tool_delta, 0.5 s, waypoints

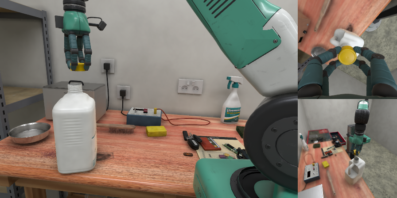R -216 52 559, 0 100 0, 56 0 -83, 28, tips 20 -22 146, 18 22 146, -18 20 146, -18 -20 145. Camera 381, 1 26 97, 100 -4 0

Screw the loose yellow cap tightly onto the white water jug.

R486494505500499500485t498520492i501470487m501474489r501526489
